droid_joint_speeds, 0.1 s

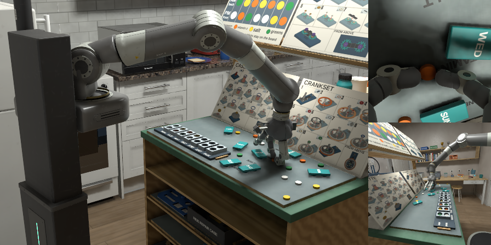R joints 49 70 31 70 -44 56 -91, 653 -313 20, 7 12 -99, 49 86 14, 17, tips 0 -23 158, 30 120 161, 0 17 160, -30 124 157. Torso joints 916. Base. Camera -692 -1242 702, 65 69 -32, 73 -69 0

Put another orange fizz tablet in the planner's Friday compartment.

[0.00, 0.00, 0.00, 0.00, 0.00, 0.00, 0.00, 0.94, 0.000, 0.018, 0.002, 0.000, 0.000, 0.000, 0.000, -0.014, 0.000, 0.000, 0.000, 0.000, 0.000, 0.000, 0.000, 0.00]
